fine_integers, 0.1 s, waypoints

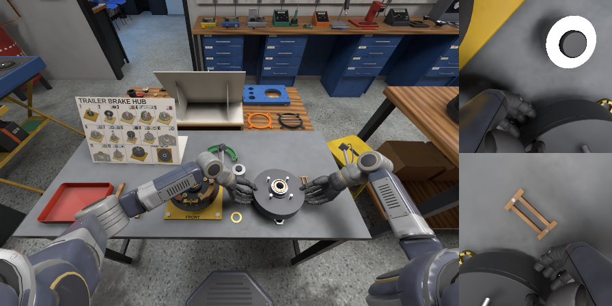R 433 -279 77, -4 93 -36, 6 -36 -93, 37, tips 17 44 119, 20 95 125, 3 96 125, -13 82 122, -28 78 109. L 436 -100 71, -7 -94 -33, -7 -33 94, 36, tips 16 -44 119, 20 -94 125, 3 -96 126, -13 -82 122, -28 -77 109. Base. Head 0 50. Camera 116 -4 676, 64 0 -77, 0 -100 0
43344,-27905,7678,-19351,-837,-5,3652,1695,4368,11905,2040,9456,12459,276,9586,12545,-1346,8231,12202,-2783,7759,10918,43580,-10023,7115,19041,-1067,-177,3621,1644,-4373,11864,2007,-9434,12459,254,-9556,12567,-1307,-8202,12157,-2751,-7716,10896,0,0,0,-6,8713

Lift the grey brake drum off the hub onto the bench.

43051,-26807,6402,-19194,-993,-9,2216,1892,6076,10953,2035,5638,12042,427,6912,12213,-1255,7632,12167,-2771,7882,10920,43242,-10652,6229,18905,-1177,-21,2140,1941,-6097,10935,2031,-5697,12076,380,-6938,12221,-1238,-7634,12166,-2748,-7788,10921,-23,30,2,89,8655
